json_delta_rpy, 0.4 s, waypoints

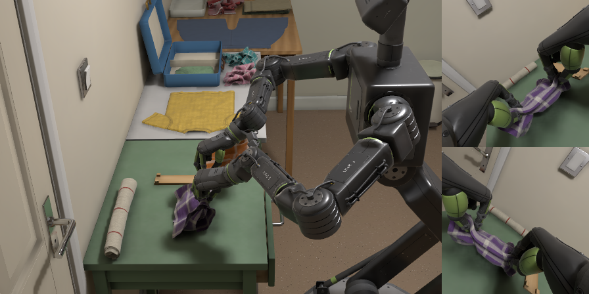R 525 -4 871, 25 18 -95, 95 17 28, 0, tips 13 36 125, 22 49 125, 2 48 125, -10 43 56, -22 42 51. L 521 118 872, 24 -17 -96, -95 16 -27, 0, tips 13 -36 125, 22 -49 125, 9 -51 126, -10 -43 56, -22 -42 51. Base. Camera 398 1498 1828, 4 -87 -50, -100 -3 -3

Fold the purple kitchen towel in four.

{"right": {"position": {"x": -56.5, "y": 0.6, "z": -33.7}, "rotation": {"roll": -0.4, "pitch": 2.5, "yaw": 0.0}, "thumb": {"thumb_x": 4.5, "thumb_y": 24.4, "thumb_z": -9.6}, "index": {"index_x": -1.5, "index_y": -12.7, "index_z": -5.7}, "middle": {"middle_x": 2.6, "middle_y": -9.1, "middle_z": -5.4}, "ring": {"ring_x": -0.5, "ring_y": -0.4, "ring_z": 0.1}, "little": {"little_x": 0.7, "little_y": -0.8, "little_z": 0.8}}, "left": {"position": {"x": -57.0, "y": 0.7, "z": -34.2}, "rotation": {"roll": 0.1, "pitch": 2.8, "yaw": 0.1}, "thumb": {"thumb_x": 5.0, "thumb_y": -25.7, "thumb_z": -9.8}, "index": {"index_x": -2.0, "index_y": 11.7, "index_z": -5.1}, "middle": {"middle_x": -3.4, "middle_y": 11.4, "middle_z": -6.0}, "ring": {"ring_x": -0.1, "ring_y": -0.2, "ring_z": -0.1}, "little": {"little_x": 0.3, "little_y": 0.0, "little_z": 0.0}}, "base": {"forward": -0.1, "left": 0.2, "turn_left": 0.0}}
